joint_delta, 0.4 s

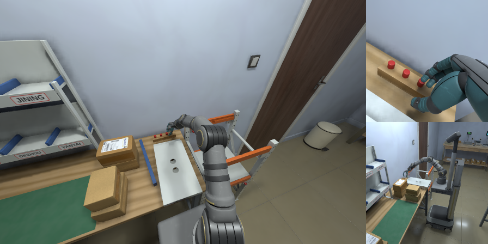R joints 18 45 15 78 34 25 -31, 651 19 104, 1 38 -93, 100 1 2, 30, tips 13 18 104, 18 61 105, 3 61 105. Torso joints 527. Base. Camera 21 130 711, 73 -26 -63, -33 -94 0

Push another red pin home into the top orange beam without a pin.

R453522485449415496417500t500500500i500500500m500500500 B500500500
